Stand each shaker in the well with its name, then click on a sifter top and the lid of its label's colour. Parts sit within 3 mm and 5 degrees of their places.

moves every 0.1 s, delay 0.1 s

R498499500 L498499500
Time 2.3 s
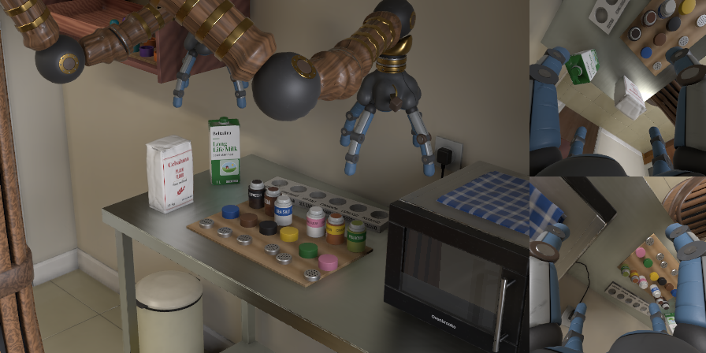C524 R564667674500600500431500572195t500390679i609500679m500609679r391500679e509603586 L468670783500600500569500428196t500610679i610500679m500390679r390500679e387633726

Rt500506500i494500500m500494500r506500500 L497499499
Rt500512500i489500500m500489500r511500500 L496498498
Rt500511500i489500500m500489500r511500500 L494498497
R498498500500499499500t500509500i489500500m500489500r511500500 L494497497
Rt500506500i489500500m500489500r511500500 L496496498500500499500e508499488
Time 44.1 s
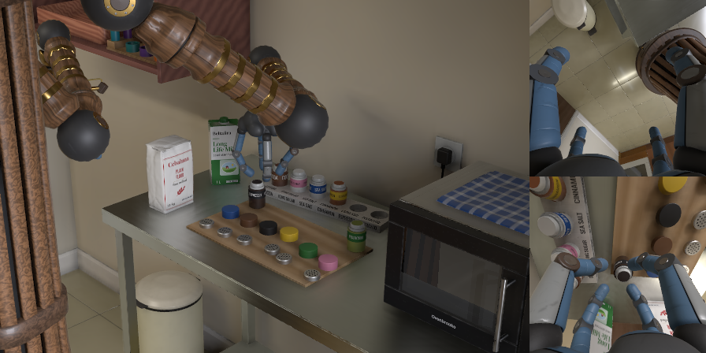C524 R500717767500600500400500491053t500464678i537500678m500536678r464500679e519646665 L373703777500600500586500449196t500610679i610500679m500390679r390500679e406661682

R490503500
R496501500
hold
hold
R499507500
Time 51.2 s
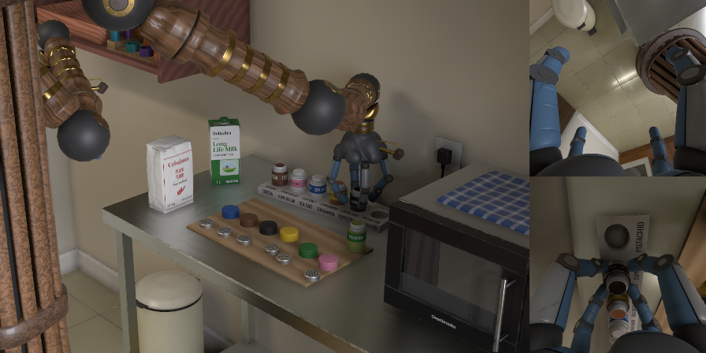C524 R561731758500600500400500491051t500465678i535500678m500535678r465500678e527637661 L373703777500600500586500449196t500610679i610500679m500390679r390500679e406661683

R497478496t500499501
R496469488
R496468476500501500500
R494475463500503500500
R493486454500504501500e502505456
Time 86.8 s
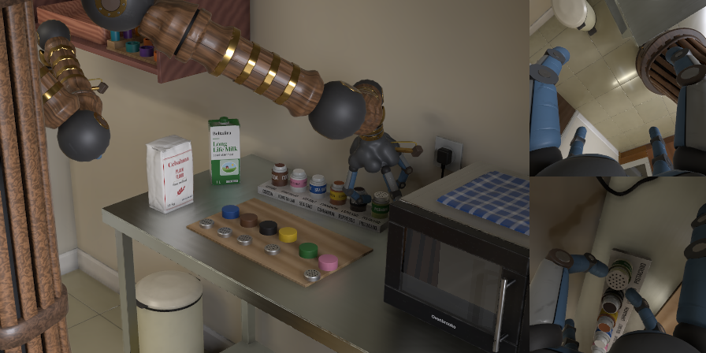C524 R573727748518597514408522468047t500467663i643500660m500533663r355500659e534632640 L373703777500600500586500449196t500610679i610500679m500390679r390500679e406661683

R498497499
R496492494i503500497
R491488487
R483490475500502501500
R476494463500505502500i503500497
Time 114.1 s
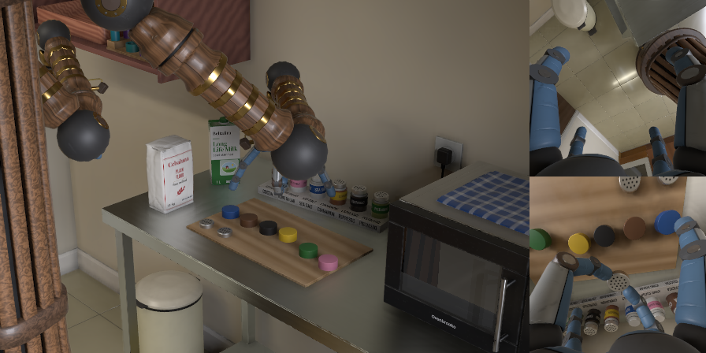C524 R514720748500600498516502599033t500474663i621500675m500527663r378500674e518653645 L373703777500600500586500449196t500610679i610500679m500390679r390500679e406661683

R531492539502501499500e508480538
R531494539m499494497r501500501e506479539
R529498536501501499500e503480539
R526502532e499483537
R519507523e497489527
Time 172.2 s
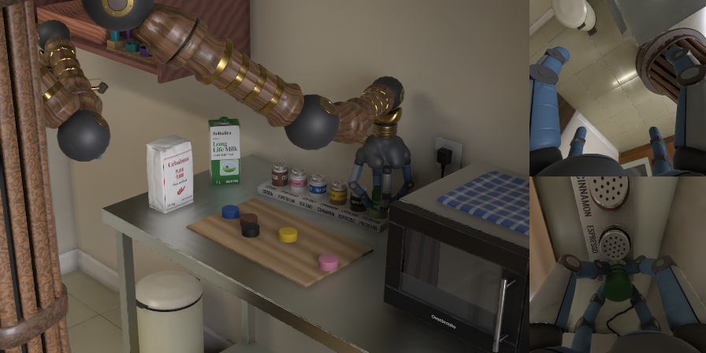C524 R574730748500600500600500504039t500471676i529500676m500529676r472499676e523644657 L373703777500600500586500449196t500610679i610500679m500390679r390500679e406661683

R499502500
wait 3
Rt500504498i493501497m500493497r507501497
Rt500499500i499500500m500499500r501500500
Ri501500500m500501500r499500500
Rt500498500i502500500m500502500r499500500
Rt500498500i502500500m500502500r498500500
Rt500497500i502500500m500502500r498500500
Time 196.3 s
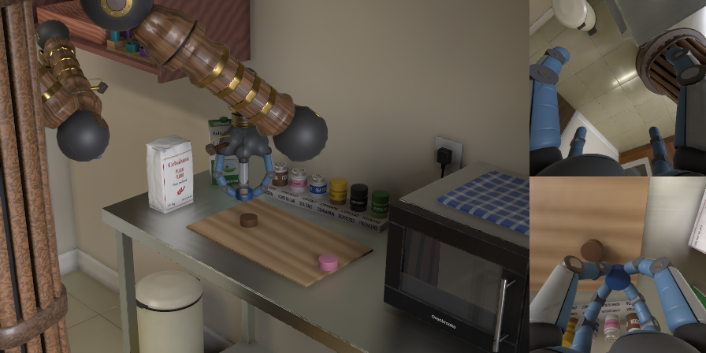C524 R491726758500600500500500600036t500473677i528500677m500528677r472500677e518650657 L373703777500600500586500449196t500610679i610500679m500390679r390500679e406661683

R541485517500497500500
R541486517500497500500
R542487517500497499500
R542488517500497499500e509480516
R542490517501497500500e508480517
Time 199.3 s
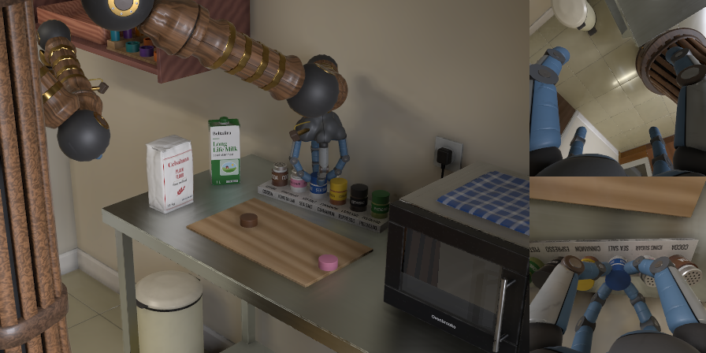C524 R537725777500600500490500599036t500473677i528500677m500528677r473500677e524634675 L373703777500600500586500449196t500610679i610500679m500390679r390500679e406661683

R498500499t500516492i476500488m500476488r523500488
R498499499t500505498i491500497m500491497r508500497
Rt500499500i501500500m500501500r499500500
Rt500499500
Rt500498499i501500499m500501499r499500499
Rt500498499i502500499m500501499r499500499
Rt500494500i506500500m500505500r495500500
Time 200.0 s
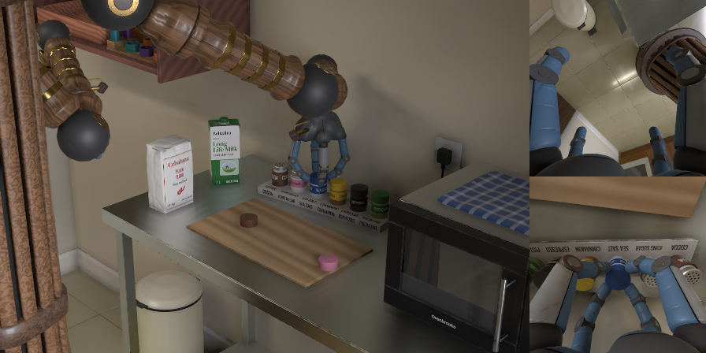C524 R537725776500600500490500599041t500470677i530500677m500531677r470500677e524634674 L373703777500600500586500449196t500610679i610500679m500390679r390500679e406661682

Rt500493501i508500501m500508501r492500501
Rt500494502r492500502
Rt500496501i504500501m500504501
Rt500498501r498500501
Ri501500501
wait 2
R499491499
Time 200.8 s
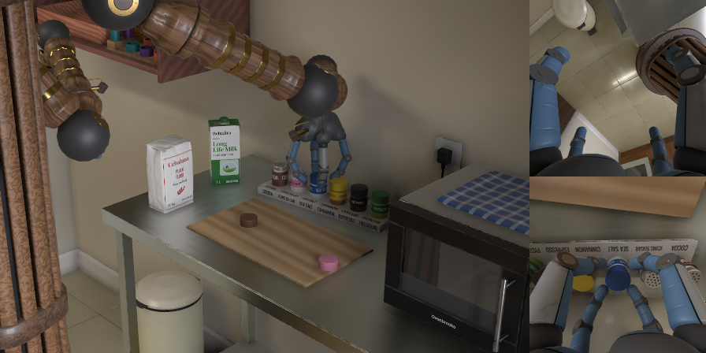C524 R537725776500600500490500599057t500462679i539500679m500538678r461500679e524634674 L373703777500600500586500449196t500610679i610500679m500390679r390500679e406661682

R500483496
R500478483
R499478468
R499485457e512502459
R498495451e509505456
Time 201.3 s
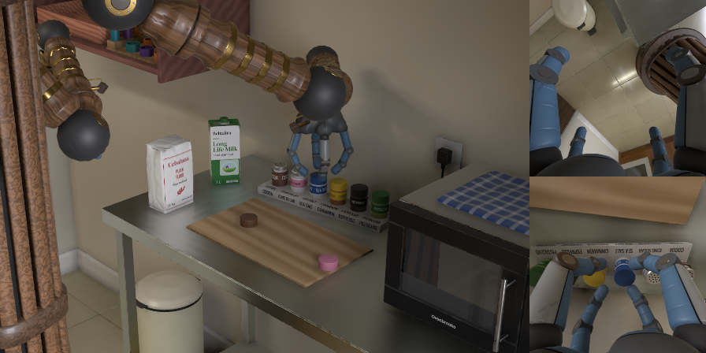C524 R537717769501600500490500599057t500462679i539500679m500538678r461500679e528633665 L373703777500600500586500449196t500610679i610500679m500390679r390500679e406661682

R499503449e504509454
R499507449e500511455
R499508450e498510455
R498509450e496508456
R498509449e494507456
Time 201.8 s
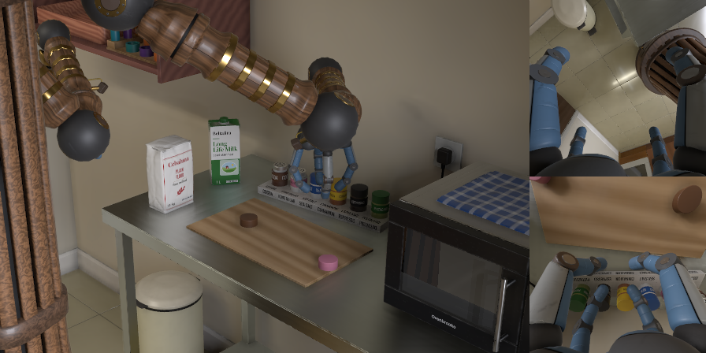C524 R537718742501600501490499599057t500462679i539500679m500538678r461500679e531638637 L373703777500600500586500449196t500610679i610500679m500390679r390500679e406661683

R499508449e493505456
R499508450
R499509450
R499509451
R499509452
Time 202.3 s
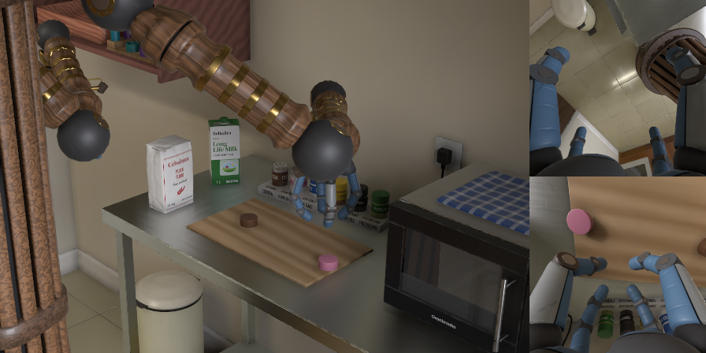C524 R537723714501600501490499599057t500462679i539500679m500538678r461500679e525641610 L373703777500600500586500449196t500610679i610500679m500390679r390500679e406661683

R499510454
R499510458e489495467
R499509469
R499508481
R498505492
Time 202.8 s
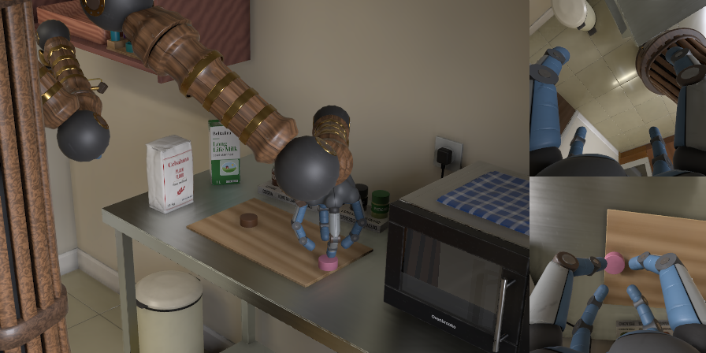C524 R538729690501600501490499599057t500462679i539500679m500538678r461500679e518640589 L373703777500600500586500449196t500610679i610500679m500390679r390500679e406661683

hold
hold
hold
R500507500
R500516500
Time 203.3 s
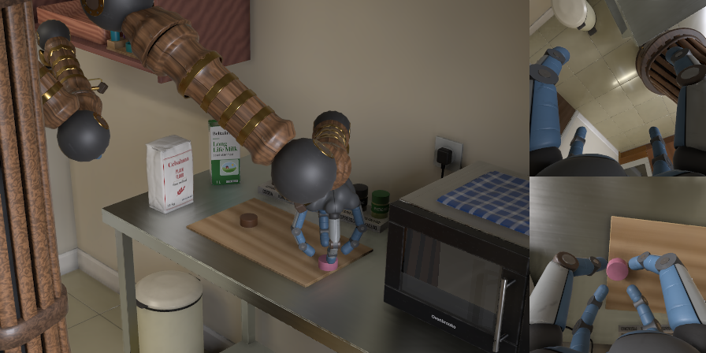C524 R537730688500600500490500599057t500462679i539500679m500538678r461500679e517640588 L373703777500600500586500449196t500610679i610500679m500390679r390500679e406661683

R499515500
R499509500500500500500
R498504499
hold
hold
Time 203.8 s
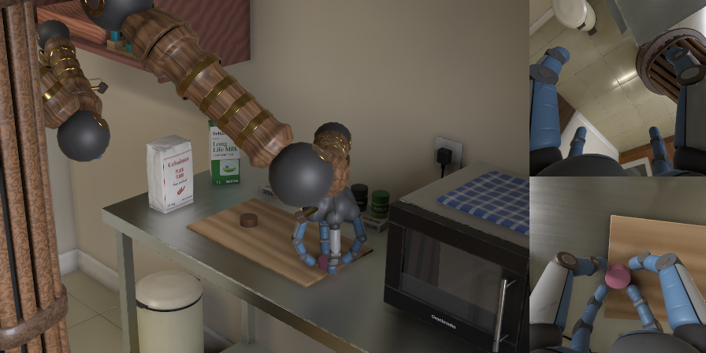C524 R538737688500600500490500599057t500462679i539500679m500538678r461500679e516643589 L373703777500600500586500449196t500610679i610500679m500390679r390500679e406661683

hold
Rt500503500i497500500m500498500r502500500
Rt500508500i491500500m500493500r508500500
Rt500511500i488500500m500489500r512500500
R499499500t500502499i496500499m500497499r504500499
Rt500510495i485500493m500486494r515500493
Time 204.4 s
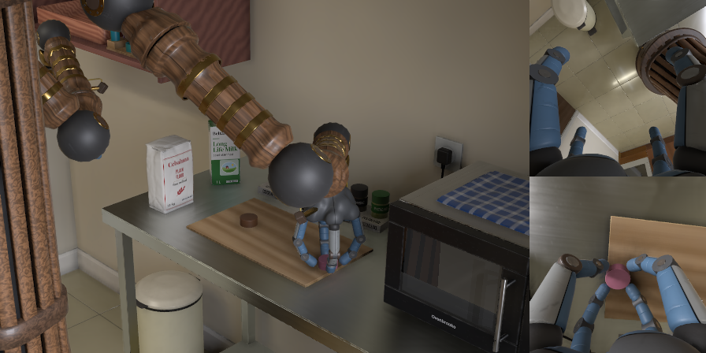C524 R538737688500600500490500599049t500466679i534500679m500535679r465500679e516643589 L373703777500600500586500449196t500610679i610500679m500390679r390500679e406661683

Rt500504498i494500497m500495498r506500497
Rt500513495i482500492m500483493r518500492
Rt500520491i471500485m500472486r529500485
R499498501t500523488i466500480m500468481r533500481
R498494507i467500481
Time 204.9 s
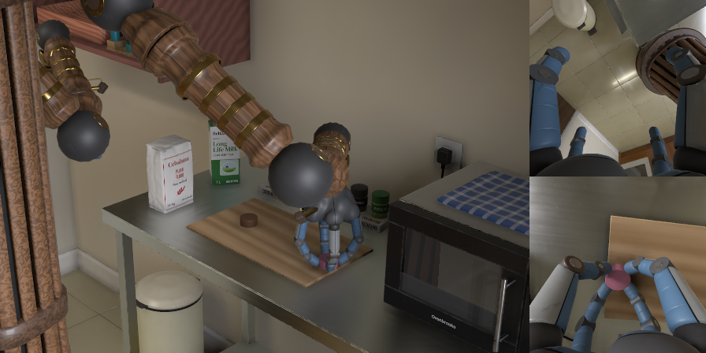C524 R538737688500600500490500599036t500473678i528500678m500529677r472500677e516643589 L373703777500600500586500449196t500610679i610500679m500390679r390500679e406661683

R497491515m500469482
R495488527
R494486537
R493485543
R493485546
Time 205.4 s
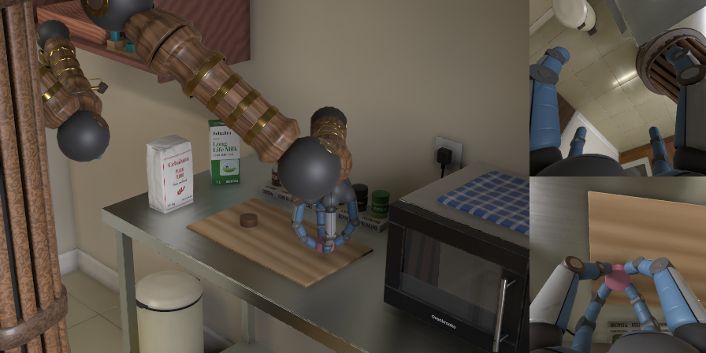C524 R536731702500600500490500599036t500473678i527501678m500529677r472500677e520643599 L373703777500600500586500449196t500610679i610500679m500390679r390500679e406661683

R493486547
R492486547e512498545
R492486547e511495546
R493486547
R493486547
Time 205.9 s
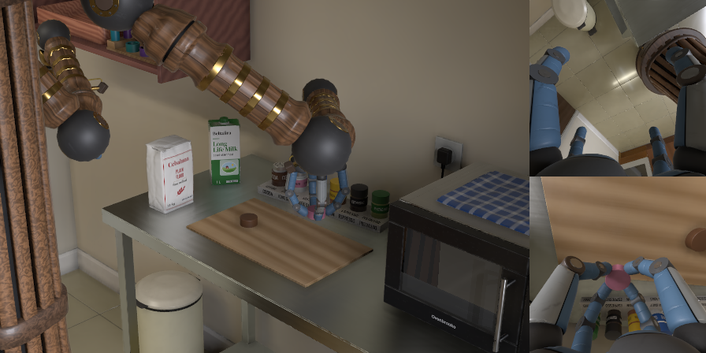C524 R532724729500600499490501599036t500473678i527501678m500529677r472500677e526643623 L373703777500600500586500449196t500610679i610500679m500390679r390500679e406661683

R493486547
R493486547
R493486547e503489547
R492486547e501487547
R492487547e497487548
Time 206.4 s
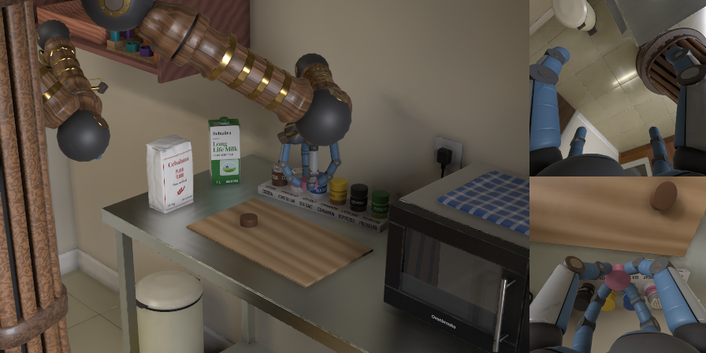C524 R529717756500600499490501599036t500473678i527501678m500529677r472500677e529639650 L373703777500600500586500449196t500610679i610500679m500390679r390500679e406661683

R493489547e494487548
R493492546e491488548
R493498544e488490546
R493506538
R496511524
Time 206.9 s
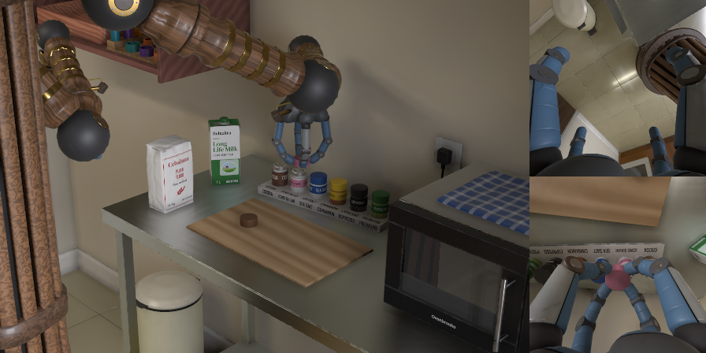C524 R525714782499600499490501599036t500473677i527501678m500529677r472500677e525632676 L373703777500600500586500449196t500610679i610500679m500390679r390500679e406661682

R499513510
R500508501
hold
hold
R498499500
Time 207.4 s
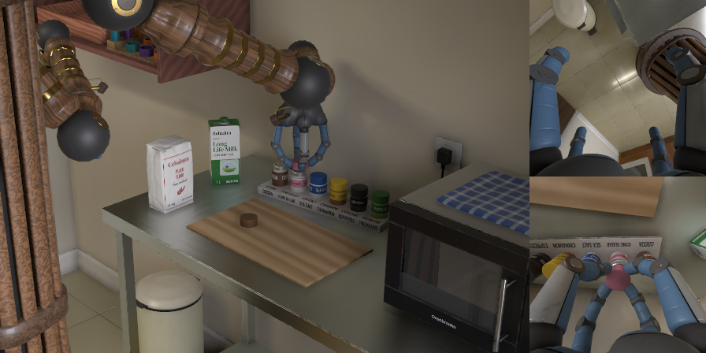C524 R525719786500600500490500599036t500473678i527501678m500529677r472500677e521632683 L373703777500600500586500449196t500610679i610500679m500390679r390500679e406661682

hold
hold
R498503499m501468482r532501482
R497506499
R497508499
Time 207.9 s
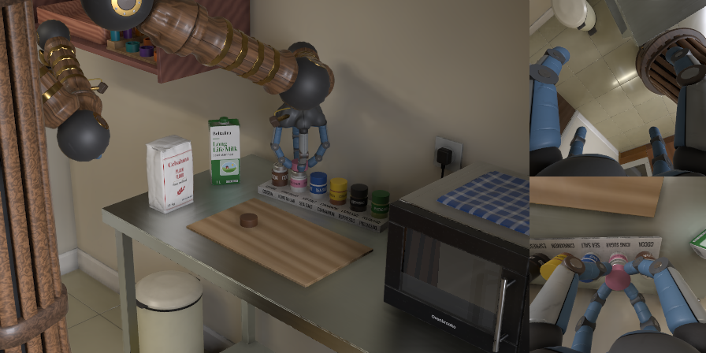C524 R525720786500600500490500599036t500473677i527501678m500529677r472501677e521633683 L373703777500600500586500449196t500610679i610500679m500390679r390500679e406661682

R498508499
R498509500
R499510500
R499512499
R499515499
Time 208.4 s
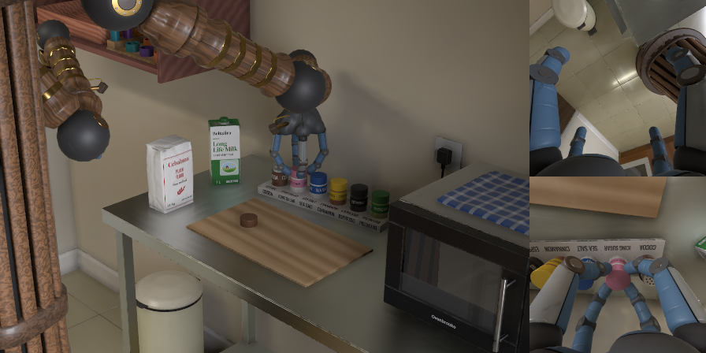C524 R524724787500600500490500599036t500473677i528500678m500529677r472501677e519635684 L373703777500600500586500449196t500610679i610500679m500390679r390500679e406661682

R499518499m500469482r532499481
hold
R499510499
R499502499e501498500
R499501499
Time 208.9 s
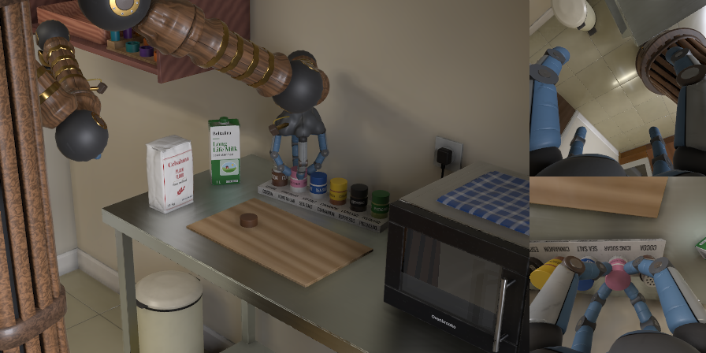C524 R524725787500600500490500599036t500473677i528500677m500528677r472501677e518635685 L373704777500600500586500449196t500610679i610500679m500390679r390500679e406661683

hold
R498501498
hold
Rt500517491i475500486m500476487r524500487
Rt500506497i491500496m500491496r509500496
R499500499t500499500i501500500m500501500r499500500
Rt500499500i501500500
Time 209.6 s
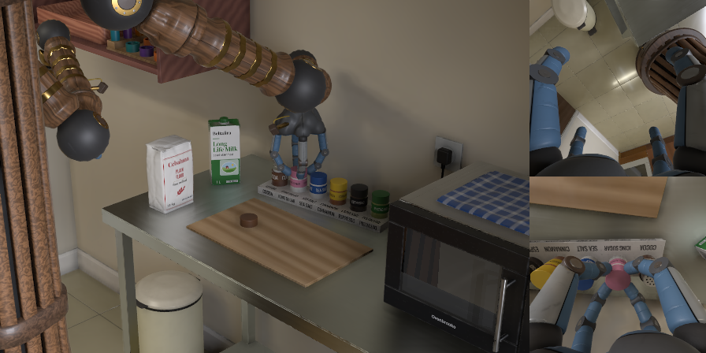C524 R524725787500600500490500599038t500472678i529500678m500530678r471501678e519634684 L373703777500600500586500449196t500610679i610500679m500390679r390500679e406661682

Rt500498500i501500500m500501500r499500500
Rt500498500i502500500m500502500r498500500
Rt500494500i506500500m500506500r494500500
Rt500492500i509500500m500509500r491499500
Rt500493501m500507501r493499501
Ri504500501m500503501
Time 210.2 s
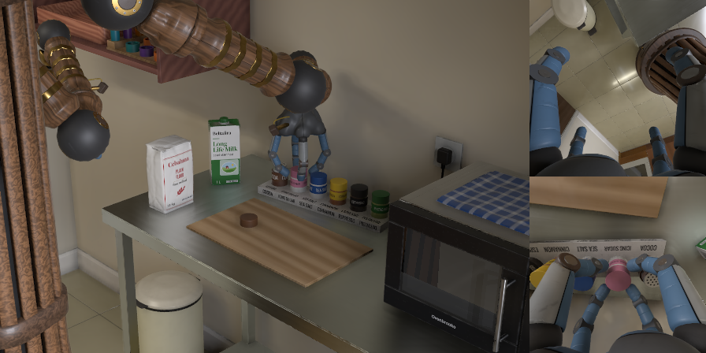C524 R524725786500600500490500599053t500464678i536500678m500537678r464500678e519634684 L373703777500600500586500449196t500610679i610500679m500390679r390500679e406661682

Rr499500501
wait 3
R497490499
R495482496
R488479485
R479482472e511505474
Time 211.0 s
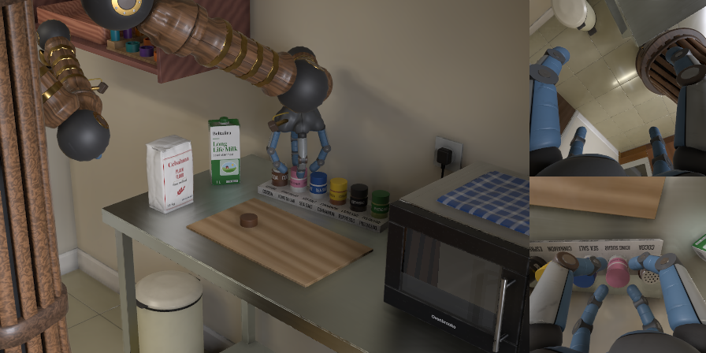C524 R524721786500600500490500599057t500462679i539500679m500538679r461500679e520634682 L373703777500600500586500449196t500610679i610500679m500390679r390500679e406661682

R473492464e509510468
R470502460e503516466
R468510458e498520466
R468513459e496520467
R468515459e494520468
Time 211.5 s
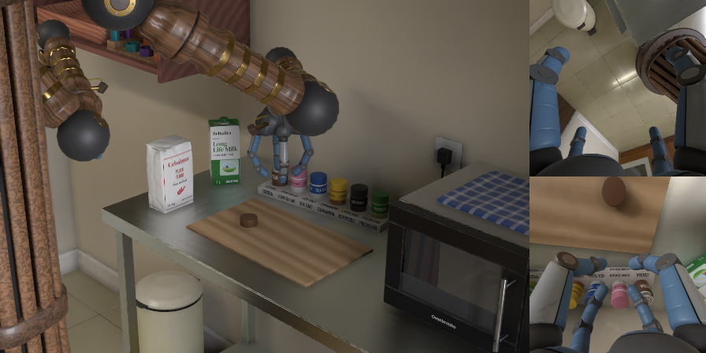C524 R510719767501600501490499599057t500462679i538500679m500538679r461500679e524641663 L373703777500600500586500449196t500610679i610500679m500390679r390500679e406661682

R469516460e493518469
R471516462e492516471
R474516466e492514475
R481514476
R488510485
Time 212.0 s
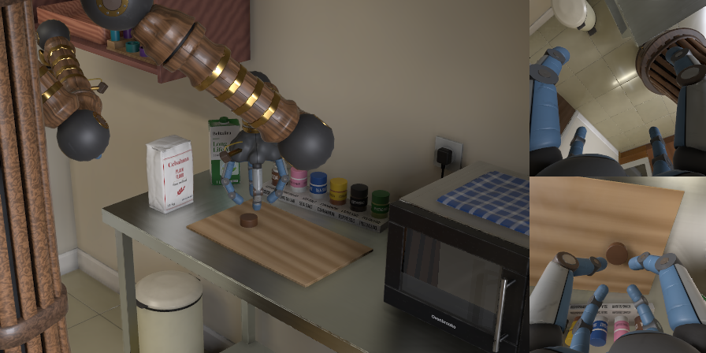C524 R495727745500600501490499599057t500462679i538500679m500538679r462500679e520651644 L373703777500600500586500449196t500610679i610500679m500390679r390500679e406661683

R494505493
hold
hold
hold
R499508499
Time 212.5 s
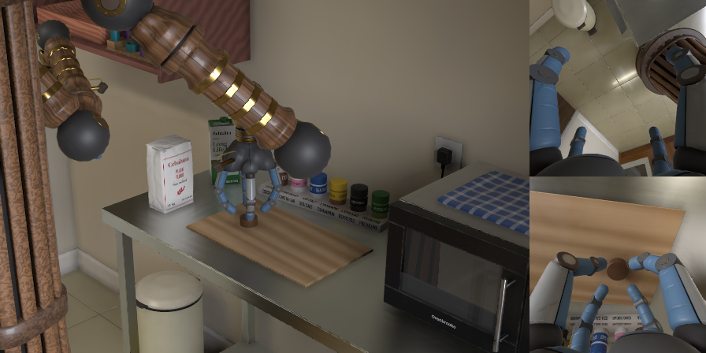C524 R492730742500600500490500599057t500462679i539500679m500538679r462500679e519653641 L373703777500600500586500449196t500610679i610500679m500390679r390500679e406661683

R499517499
R499516500
R499509500
R499504500
hold
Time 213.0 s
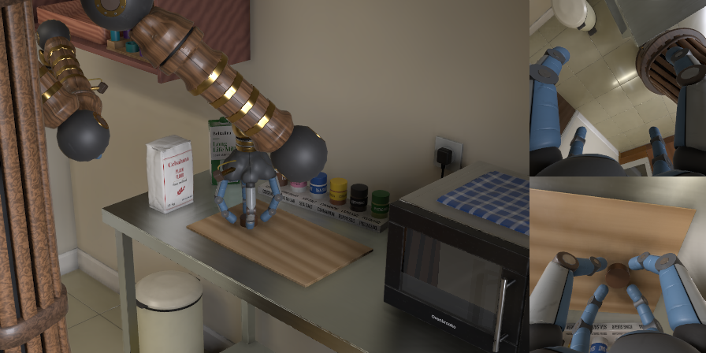C524 R492737742500600500490500599057t500462679i539500679m500538679r462500679e517655641 L373703777500600500586500449196t500610679i610500679m500390679r390500679e406661683

R499499499
hold
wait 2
Rt500506500i494500500m500495500r506500500
Rt500511500i488500500m500490500r511500500
Rt500503500i498500500m500498500r502500500
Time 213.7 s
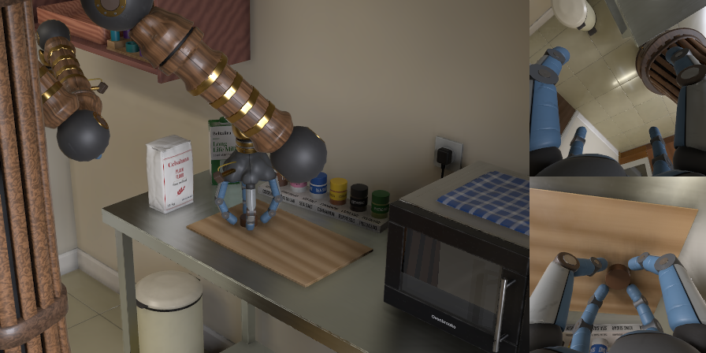C524 R492737741500600500490500599052t500465679i536500679m500536679r464500679e517655641 L373703777500600500586500449196t500610679i610500679m500390679r390500679e406661683

Rt500507497i489500496m500490496r511500496
Rt500502500i497500500m500498500r503500500
Rt500504501i496500501m500497501r504500501
Rt500503498i493500497m500495498r507500497
Rt500512493i480500489m500480490r520500489
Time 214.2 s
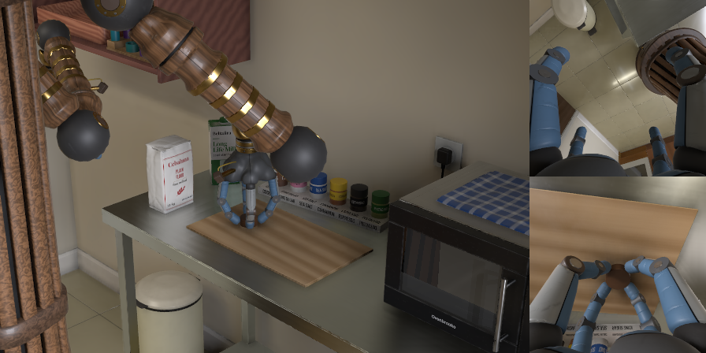C524 R492737741500600500490500599041t500471679i530500680m500531679r470500680e517655641 L373703777500600500586500449196t500610679i610500679m500390679r390500679e406661683

Rt500519488i470500481m500470482r530500481
Rt500519489i470500482
R500496503t500519489i470500481m500472483r530500482
R502490510
R506484521m499472483
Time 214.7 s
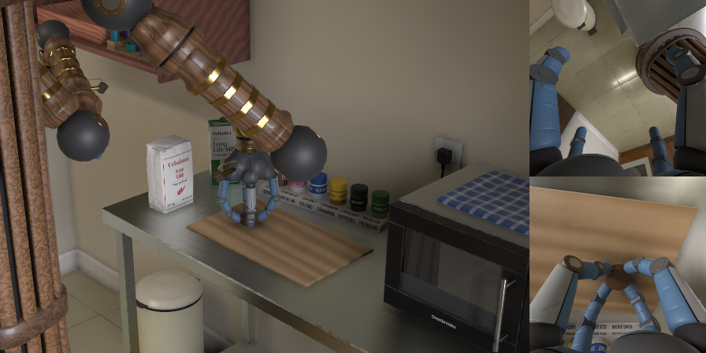C524 R492736743500600500490500599036t500472677i528500677m500528677r472500677e517654642 L373703777500600500586500449196t500610679i610500679m500390679r390500679e406661683

R511480532
R514478540e507483539
R515477543e507480542
R516476544e504480542
R516477544e502480542
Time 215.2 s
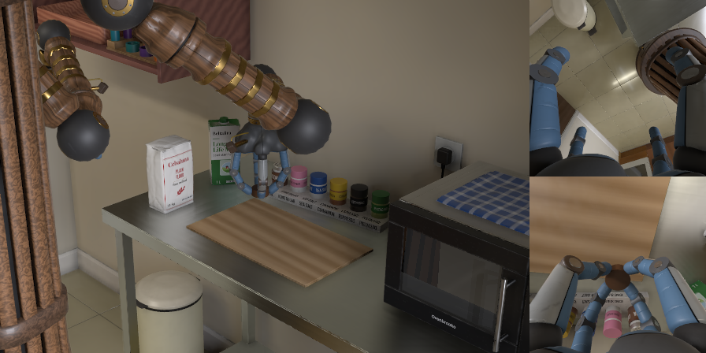C524 R500725763500600499490501599036t500472677i528500677m500528677r472500677e520647659 L373703777500600500586500449196t500610679i610500679m500390679r390500679e406661682

R516478545e500478543
R516479546e497477544
R516483545e493478542
R515492543e488481543
R511501534
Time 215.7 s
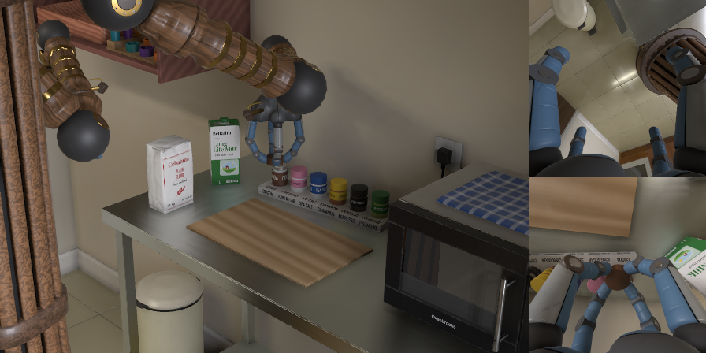C524 R509715788499600499490501599036t500472677i528500677m500528677r472500677e519635683 L373703777500600500586500449196t500610679i610500679m500390679r390500679e406661682

R507510519
R503511507
hold
R499501498
hold
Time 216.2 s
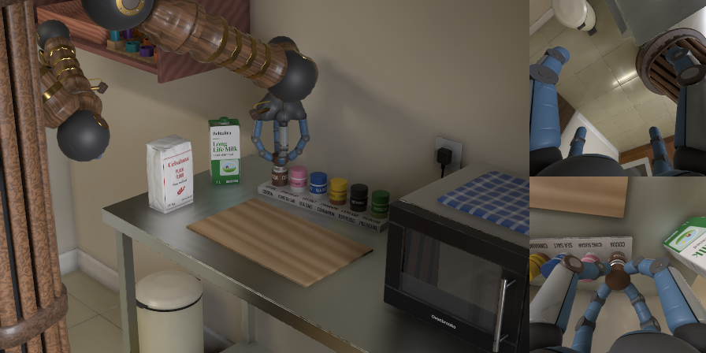C524 R512718796500600500490500599036t500472677i528500677m500528677r472500677e514632693 L373703777500600500586500449196t500610679i610500679m500390679r390500679e406661682

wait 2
Ri470501482
hold
R499499499
hold
R499499500
hold
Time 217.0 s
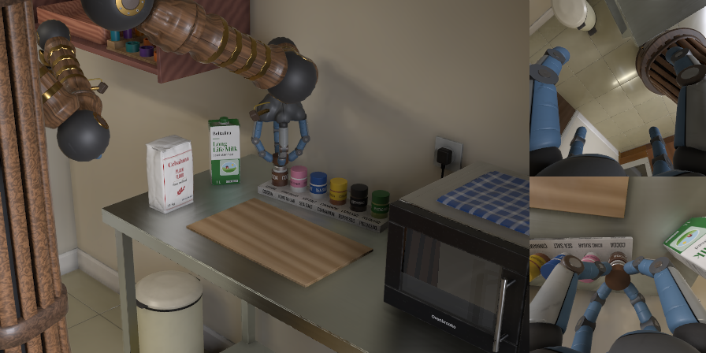C524 R512719796500600500490500599036t500472677i528500677m500528677r472500677e514632693 L373703777500600500586500449196t500610679i610500679m500390679r390500679e406661682

hold
R499502499
R499505499
R498508499
R498508499
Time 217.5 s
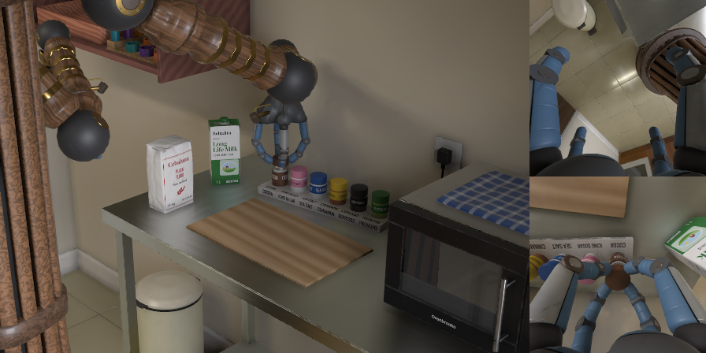C524 R512721796500600500490500599036t500472677i528500677m500528677r472500677e514633693 L373703777500600500586500449196t500610679i610500679m500390679r390500679e406661682

R498509499
R499510500
R499512500
R499515499
R499517499
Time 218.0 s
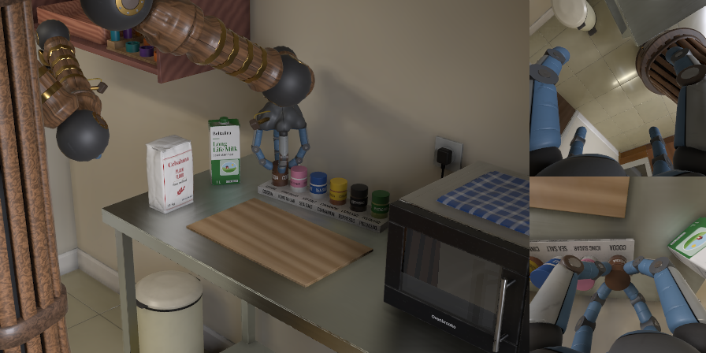C524 R512725796500600500490500599036t500472677i528500677m500528676r472500677e512635694 L373703776500600500586500449196t500610679i610500679m500390679r390500679e406661682

R499516499
R499509499
R499501499e502498500
R499500499
hold
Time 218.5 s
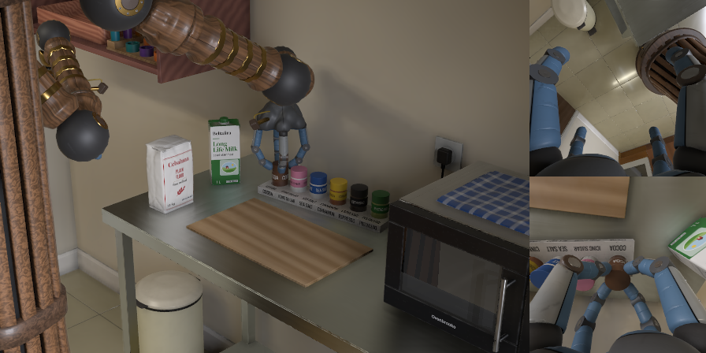C524 R512725796500600500490500599036t500472676i528500677m500528676r472500677e512634694 L373704777500600500586500449196t500610679i610500679m500390679r390500679e406661683

hold
hold
R499500499t500515493i477500488m500479489r523500488
R499499499t500505498i492500497m500492497r508500497
Rt500499500i501500500m500501500r499500500
Rt500499500
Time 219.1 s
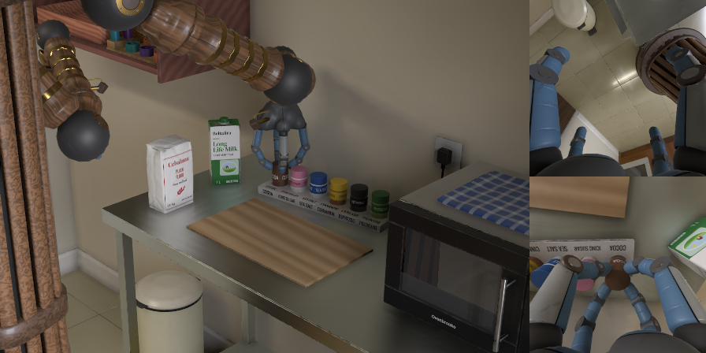C524 R512725796500600500490500599038t500471677i529500677m500529677r471500677e512634694 L373703777500600500586500449196t500610679i610500679m500390679r390500679e406661682

Rt500498499i501500499m500501499r499500499
Rt500498500i502500500m500501500r498500500
Rt500496500i504500500m500503500r496500500
Rt500497500m500504500
Rt500499500i502500500r498500500
Rt500498501i503500501m500503501r497500501
Rt500497501i504500501m500503501r496500501
